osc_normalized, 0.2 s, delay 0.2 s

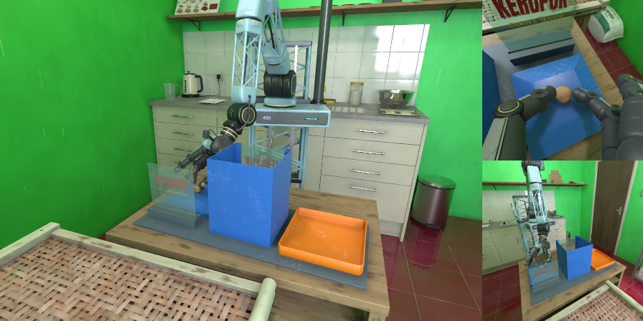R 640 -264 82, 49 -46 -74, -64 -76 5, 26, tips 0 -23 175, 30 99 175, 0 27 178, -30 99 175. Camera 1532 -20 470, -94 -11 -33, -12 99 0

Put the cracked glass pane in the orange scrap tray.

[0.002, 0.000, 0.048, 0.000, 0.000, 0.000, 0.34, 0.000, -0.054, 0.005, 0.000, 0.082, -0.059, 0.000, 0.051, 0.005, 0.000, 0.082, -0.059]
